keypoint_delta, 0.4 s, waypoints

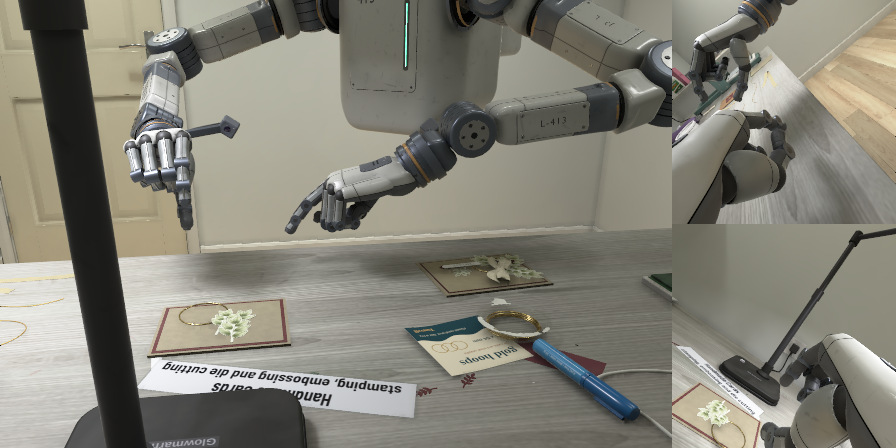R -180 189 627, 26 71 -66, 19 -71 -68, 25, tips 15 19 124, 15 75 125, 6 43 73, -10 41 65, -21 39 59. L -4 263 693, -31 95 1, 95 31 2, 0, tips 33 -78 95, 29 -110 122, 6 -41 64, -10 -38 59, -22 -37 55. Camera 296, -1 32 95, 100 2 0

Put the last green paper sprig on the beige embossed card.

R483475524500504505502497498t500500500i500500500m500500500r500500500l500500500 L500500500t500500500i500500500m500500500r500500500l500500501
